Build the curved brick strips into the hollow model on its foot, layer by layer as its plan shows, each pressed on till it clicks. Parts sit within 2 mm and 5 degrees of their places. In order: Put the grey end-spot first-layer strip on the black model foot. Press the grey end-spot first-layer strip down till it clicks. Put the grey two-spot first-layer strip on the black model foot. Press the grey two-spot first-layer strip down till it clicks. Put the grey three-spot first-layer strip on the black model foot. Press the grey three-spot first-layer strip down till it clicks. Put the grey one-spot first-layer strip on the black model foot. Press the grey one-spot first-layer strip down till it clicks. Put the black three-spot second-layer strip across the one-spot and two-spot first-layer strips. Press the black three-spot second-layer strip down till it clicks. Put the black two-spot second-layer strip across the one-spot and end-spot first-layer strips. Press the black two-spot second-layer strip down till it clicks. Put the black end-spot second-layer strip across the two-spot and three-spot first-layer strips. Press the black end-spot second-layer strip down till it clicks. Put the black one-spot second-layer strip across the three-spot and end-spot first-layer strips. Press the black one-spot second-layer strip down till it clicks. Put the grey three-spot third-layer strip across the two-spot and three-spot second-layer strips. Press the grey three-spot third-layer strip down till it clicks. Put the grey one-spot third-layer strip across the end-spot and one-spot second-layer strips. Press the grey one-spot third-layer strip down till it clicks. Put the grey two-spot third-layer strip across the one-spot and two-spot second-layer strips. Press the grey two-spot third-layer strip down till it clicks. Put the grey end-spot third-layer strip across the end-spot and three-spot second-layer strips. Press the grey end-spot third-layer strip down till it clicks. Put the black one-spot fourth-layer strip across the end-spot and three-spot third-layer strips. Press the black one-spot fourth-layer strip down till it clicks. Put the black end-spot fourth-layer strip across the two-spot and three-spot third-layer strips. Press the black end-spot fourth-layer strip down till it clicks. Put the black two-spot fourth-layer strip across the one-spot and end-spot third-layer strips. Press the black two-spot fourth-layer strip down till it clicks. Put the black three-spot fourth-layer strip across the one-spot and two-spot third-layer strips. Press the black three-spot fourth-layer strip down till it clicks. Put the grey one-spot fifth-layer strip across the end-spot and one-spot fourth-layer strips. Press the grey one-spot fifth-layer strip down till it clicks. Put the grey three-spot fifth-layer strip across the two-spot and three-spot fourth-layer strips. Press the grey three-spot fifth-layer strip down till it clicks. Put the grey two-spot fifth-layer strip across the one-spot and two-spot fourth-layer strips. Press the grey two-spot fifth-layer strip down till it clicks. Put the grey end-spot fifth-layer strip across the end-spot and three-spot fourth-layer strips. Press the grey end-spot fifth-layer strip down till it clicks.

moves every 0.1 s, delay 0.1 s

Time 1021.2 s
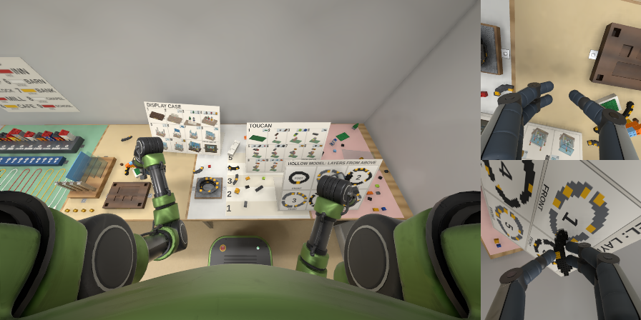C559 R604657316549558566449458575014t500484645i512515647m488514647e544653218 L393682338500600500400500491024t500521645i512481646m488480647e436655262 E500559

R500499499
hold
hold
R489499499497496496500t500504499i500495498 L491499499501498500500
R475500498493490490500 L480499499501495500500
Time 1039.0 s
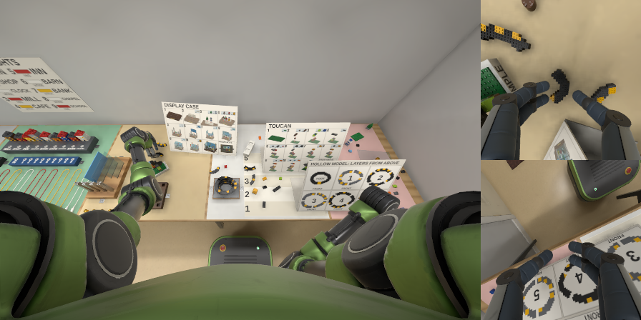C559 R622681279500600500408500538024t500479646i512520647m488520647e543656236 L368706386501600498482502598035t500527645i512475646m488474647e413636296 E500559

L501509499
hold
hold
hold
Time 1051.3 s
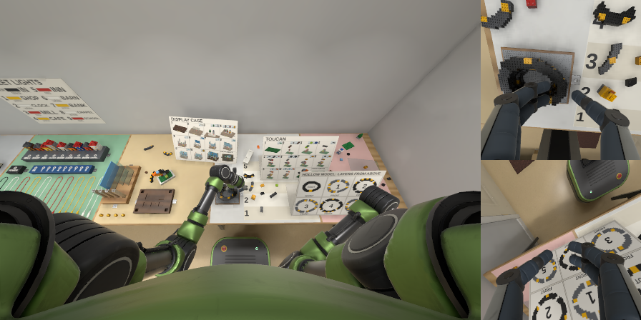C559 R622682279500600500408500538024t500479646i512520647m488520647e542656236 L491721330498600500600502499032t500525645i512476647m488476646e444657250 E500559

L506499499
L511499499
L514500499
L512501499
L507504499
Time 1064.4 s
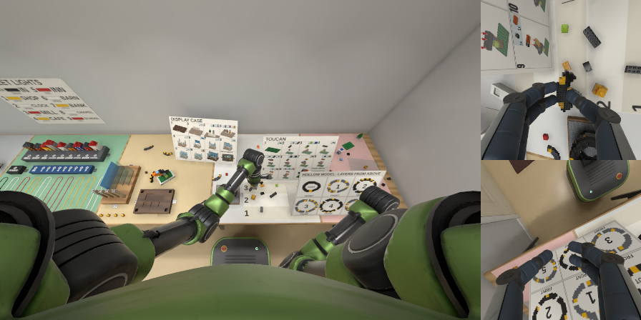C559 R622682279500600500408500538024t500479646i512520647m488520647e542656236 L521713342520595524493526404012t500516646i512487646m488488647e463650274 E500559

L506494487484452496500
L506494487485451497500
L506494486486451498500
L506494487487451498500
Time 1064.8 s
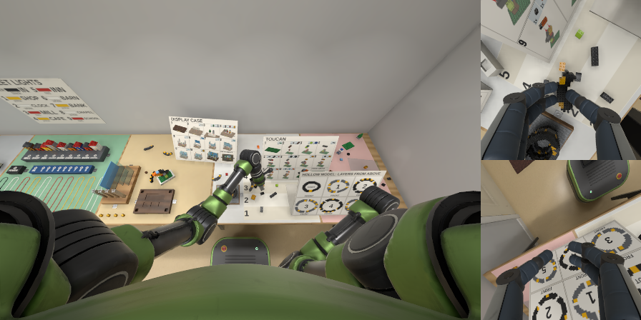C559 R622682279500600500408500538024t500479646i512520647m488520647e542656236 L523712338512598516546509412012t500516646i512487646m488488647e461651273 E500559

L506494487487451499500
L506494487489451501500
L506494487490451502500t500494498i500503500m500504498
L505495488492456503500
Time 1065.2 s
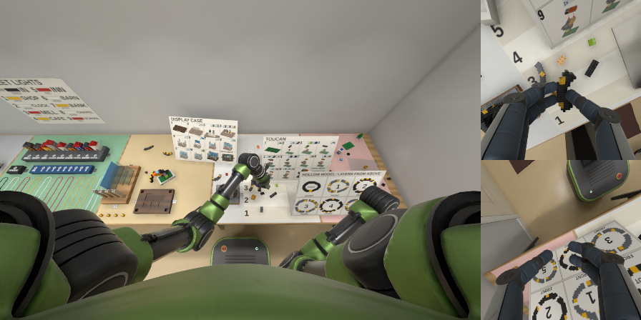C559 R622682279500600500408500538024t500479646i512520647m488520647e542656236 L525710334506600507586499449012t500516646i512487646m488488647e458652268 E500559

L504495490493462502500
L503496492495471502500
L502497494497478502500
L501498496
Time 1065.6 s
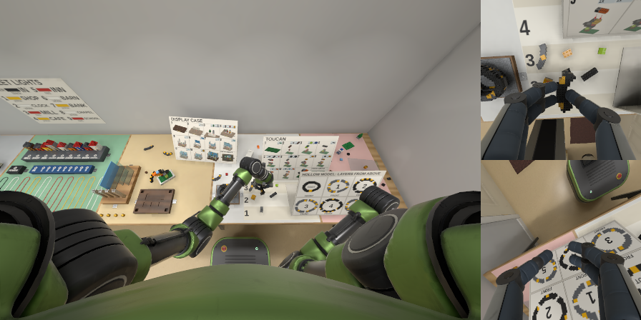C559 R622682279500600500408500538024t500479646i512520647m488520647e542656236 L527708331501600501599499489012t500516646i512486647m488488647e456654264 E500559

hold
hold
hold
hold
B500503500
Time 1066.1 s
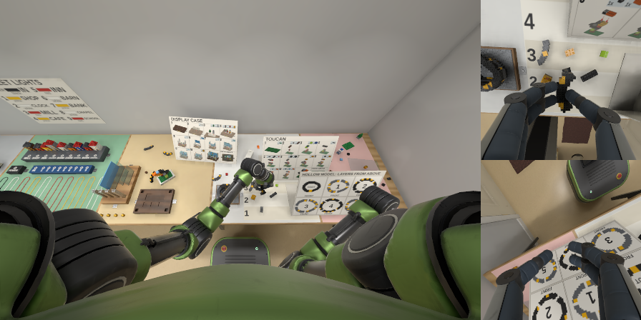C559 R622682279500600500408500538024t500479646i512520647m488520647e542656236 L527708330500600500600500497012t500516646i512486647m488488647e456654263 E500559

B500512500
B500525500
B500538500
B499550501
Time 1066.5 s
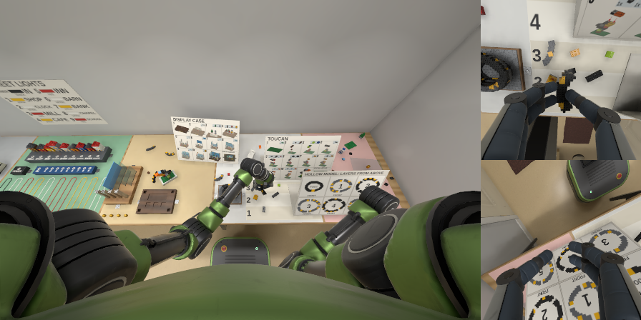C559 R620682279499600500408499538024t500479646i512520647m488520647e541656236 L525708330499600500600501497012t500516646i512486647m488488647e455654262 E500559

B499559501
B499564501
B500566500
B500565500
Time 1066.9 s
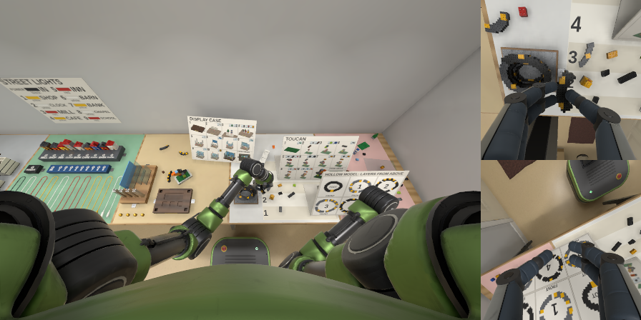C559 R622681279500600500408500538024t500479646i512520647m488520647e546656236 L527708330500600500600500497012t500516646i512486647m488488647e460654262 E500559

L502500499500499500500 B500561500
B499554501
B499545501
R501500498 B499534501
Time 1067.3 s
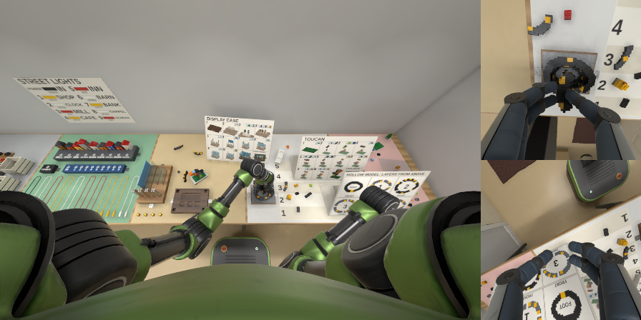C559 R622681279500600500408500538024t500479646i512520647m488520647e546656236 L528708330500600500600500497012t500516646i512486647m488488647e460654262 E500559

B500521500
hold
L505500500i500504498m500503499
hold
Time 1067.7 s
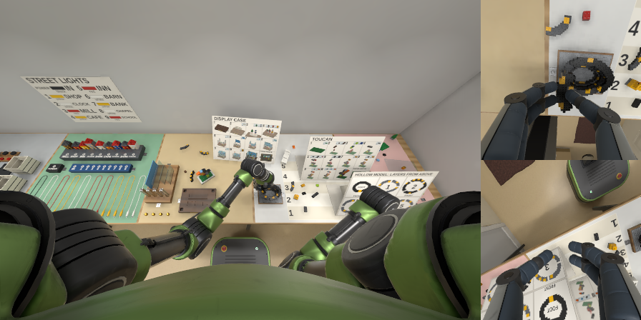C559 R623681279500600500408500538024t500479646i512520647m488520647e544656236 L528708330501600500600499497012t500516646i512486647m488488647e458654263 E500559

hold
hold
hold
hold
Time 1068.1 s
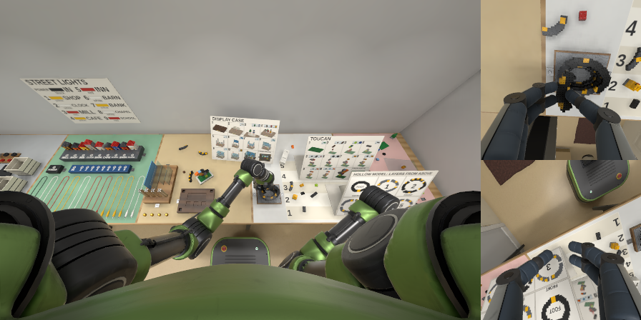C559 R621682279499600500408500538024t500479646i512520647m488520647e541656236 L527708330500600500600500497011t500516646i512487646m488487647e455654262 E500559

hold
hold
L501507500
L500516500500500501500
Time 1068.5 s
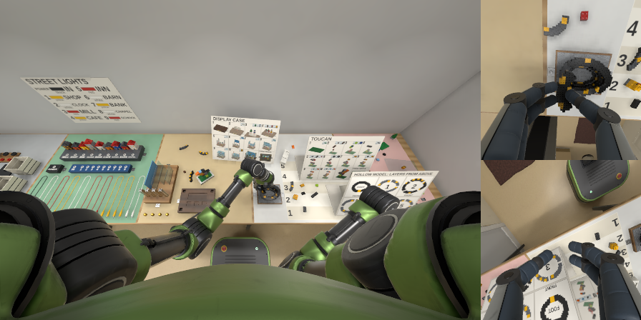C559 R622682279500600500408500538024t500479646i512520647m488520647e542656236 L527708330500600500600500497011t500516646i512487646m488487647e456654262 E500559

L500525500
L499529500500501501500
L500527500501501501500
L500522500
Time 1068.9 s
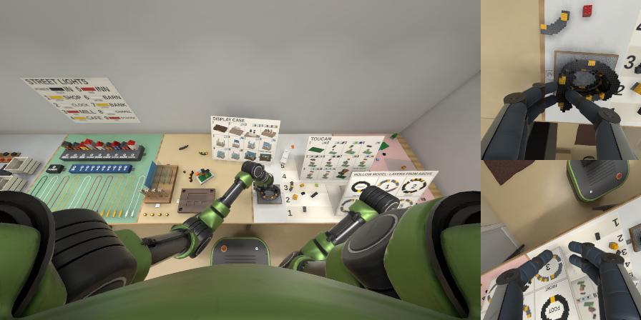C559 R622682279500600500408500538024t500479646i512520647m488520647e542656236 L527716330499600500600501497011t500516646i512487646m488487647e457654263 E500559

L500513499
hold
L499501499500500500500
hold
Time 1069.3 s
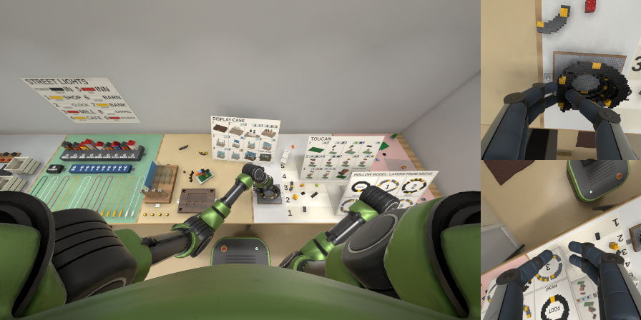C559 R622682279500600500408500538024t500479646i512520647m488520647e542656236 L528721330498600500600502497011t500516646i512487646m488487647e457654264 E500559

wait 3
L499501498
L498502497
L498504497
L499505498
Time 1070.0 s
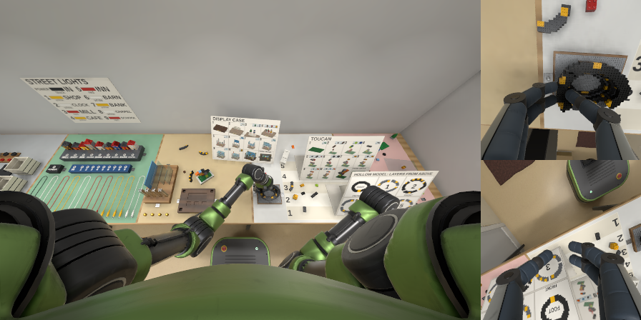C559 R622682279500600500408500538024t500479646i512520647m488520647e542656236 L527721330498600500600502497011t500516646i512487646m488487647e457654264 E500559

L500504500
L501504501
hold
L501502500
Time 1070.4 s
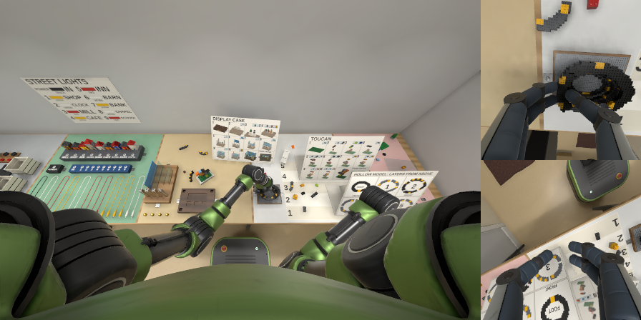C559 R622682279500600500408500538024t500479646i512520647m488520647e542656236 L528723330498600500600502497011t500516646i512487646m488487647e458654264 E500559

L500502499
hold
hold
hold
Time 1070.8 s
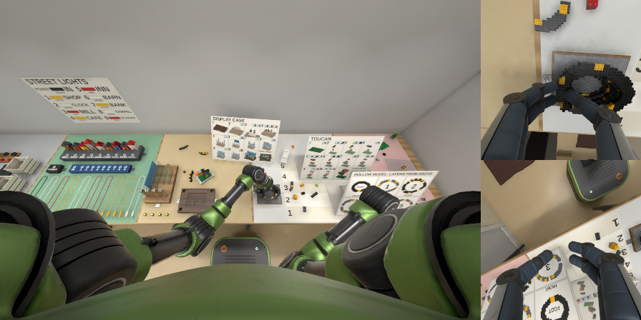C559 R622682279500600500408500538024t500479646i512520647m488520647e542656236 L528723330498600500600502497011t500515646i512486647m488487647e458653264 E500559

Lt500496499i500503499m500503499
Lt500499500i500501500m500501500
Lt500501500i500499500m500499500
Lt500502500i500498500m500498500
Lt500504500i500497500m500497500
Li500497500m500496500
hold
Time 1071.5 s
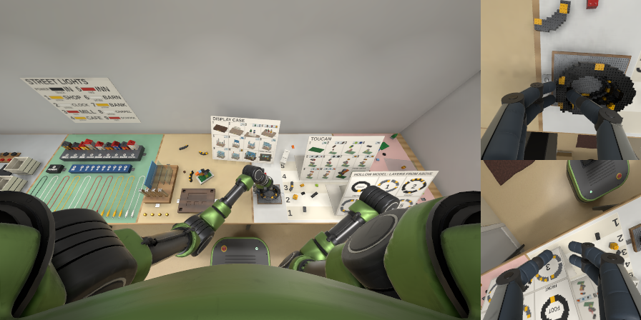C559 R622682279500600500408500538024t500479646i512520647m488520647e542656236 L528724330498600500600502497017t500518646i512483647m488484647e458653264 E500559

hold
hold
L499497499
L499495499
L499492499
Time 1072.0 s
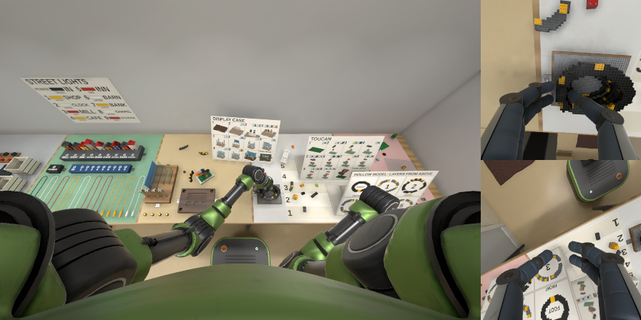C559 R622682279500600500408500538024t500479646i512520647m488520647e542656236 L528723330498600500600502497021t500519646i512482647m488482647e458653264 E500559

L500491499
L502492500
L504494500
L504497499
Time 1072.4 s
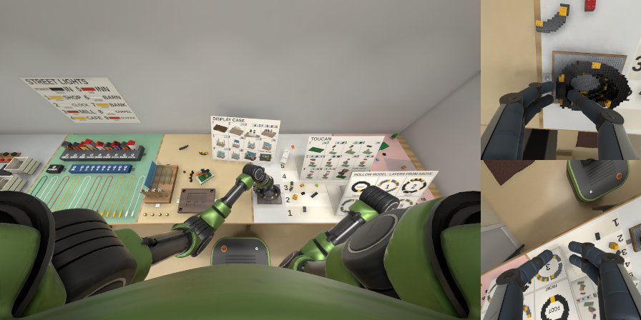C559 R622682279500600500408500538024t500479646i512520647m488520647e542656236 L528721330498600500600502497021t500519646i512482647m488482647e458654264 E500559

hold
hold
hold
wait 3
L498499499
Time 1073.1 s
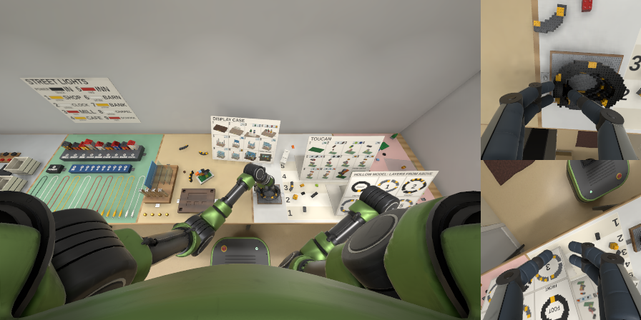C559 R622682279500600500408500538024t500479646i512520647m488520647e542656236 L529721330498600500600502497021t500519646i512482647m488482647e458653265 E500559

hold
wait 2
L505499499
L511499499
L514500499
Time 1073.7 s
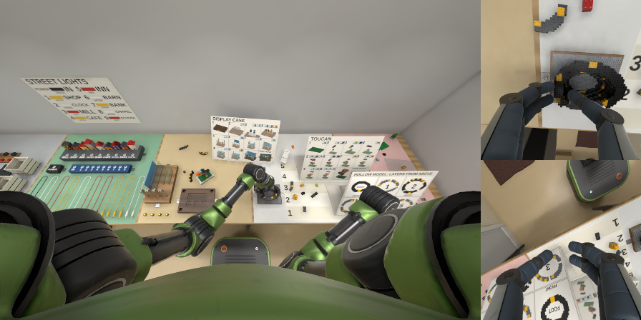C559 R622682279500600500408500538024t500479646i512520647m488520647e542656236 L529721330498600500600502497021t500519646i512482647m488482647e458653264 E500559

L512501499
L506504500
L503506500
L500510499
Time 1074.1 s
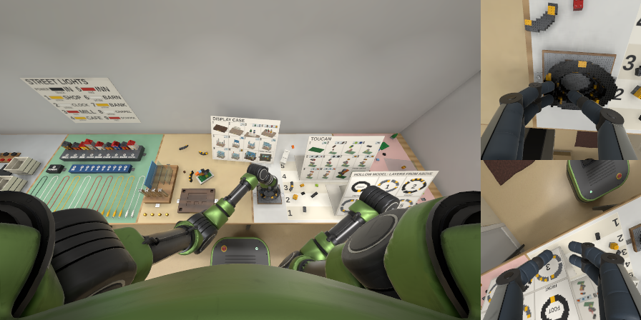C559 R622682279500600500408500538024t500479646i512520647m488520647e542656236 L533721330498600500600502497021t500519646i512482647m488482647e461652266 E500559

L499513499
L499516499
L499518499
Li500501501
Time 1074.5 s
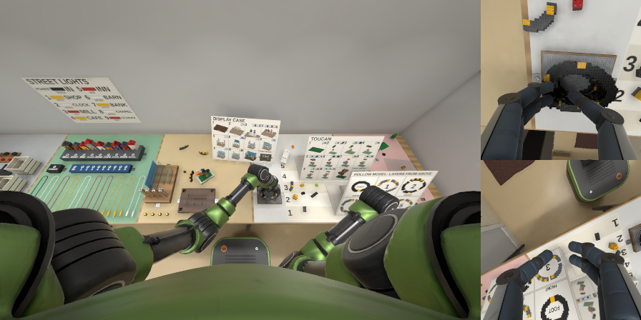C559 R622682280500600500408500538024t500479646i512520647m488520647e543656237 L534722331498600501600502497021t500519646i512481646m488481646e462652268 E500559

L499516499
L499510499
L499504499i500501502
L499501499m500501503
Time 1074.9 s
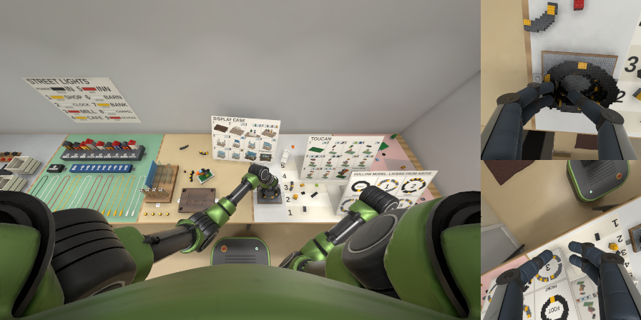C559 R622682280500600500408500538024t500479646i512520647m488520647e543656237 L534723332497600501600503497021t500519646i512481645m488481645e463652269 E500559

Li500501503
L499506499i500501502
R499499499 L499511499
L499516499
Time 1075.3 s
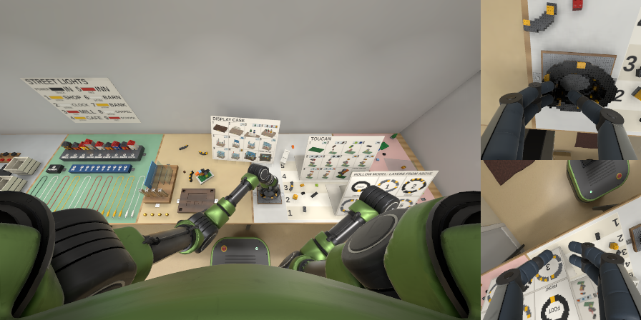C559 R622682279500600500408500538024t500479646i512520647m488520647e542656236 L534722331497600500600503497021t500519646i512481647m488481647e461652267 E500559

L499518499
L499519499
L499517499i500501501m500501501
L499511499i500501501
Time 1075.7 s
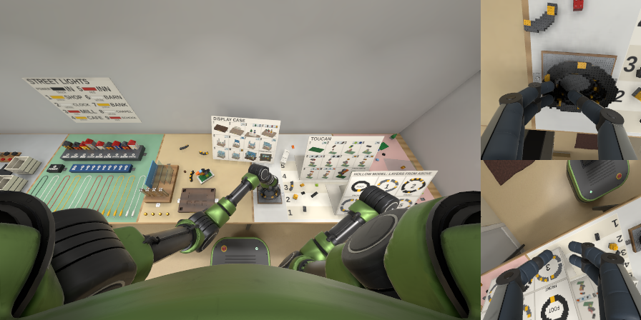C559 R622681280500600500408500538024t500479646i512520647m488520647e543656238 L535722332497600501600503497021t500519646i512482647m488482646e463652269 E500559

L499504499
L499499499
L496496499
L490495499
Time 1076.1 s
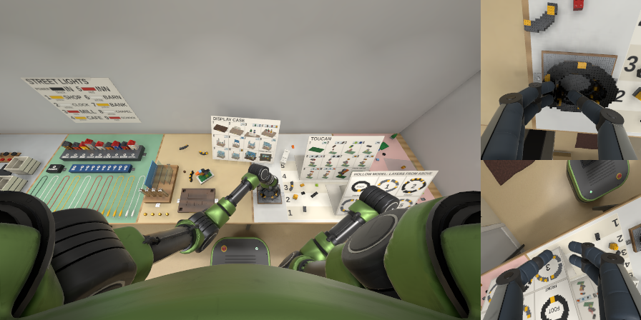C559 R622682280500600500408500538024t500479646i512520647m488520647e542656237 L534722331497600500600503497021t500519646i512482647m488482647e462652267 E500559

L483495498
L484496498i500500499m500500499
hold
Li500499499
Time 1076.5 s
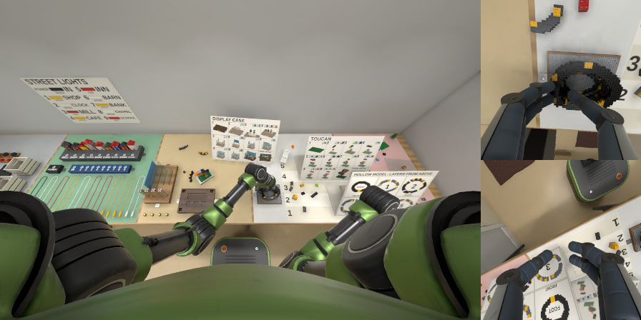C559 R622681279500600500408500538024t500479646i512520647m488520647e542656236 L530721330498600500600502497020t500519646i512482647m488482648e458653265 E500559

hold
hold
hold
L499488498502505498500t500503500i500497500m500496500
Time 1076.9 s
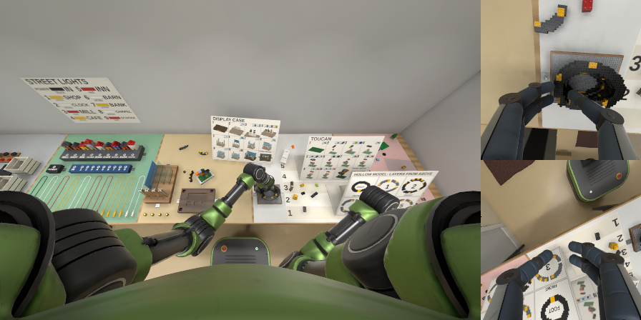C559 R622682279500600500408500538024t500479646i512520647m488520647e542656236 L529721330498600500600502497020t500519646i512482646m488482647e458653264 E500559

L497474498505510496500
L494456499508521493500m500497500
L487446501511530492500
L469449506515538493500
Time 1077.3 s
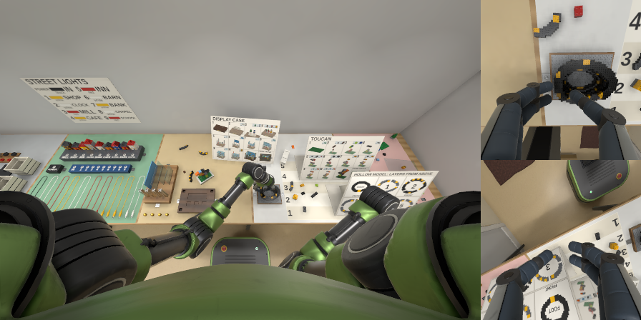C559 R622682279500600500408500538024t500479646i512520647m488520647e542656236 L529714330502600504599499487026t500522646i512479646m488479647e456654263 E500559

L449461511518542495500
L432477515521544499500
L425489517524544502500
L422497517526543507500
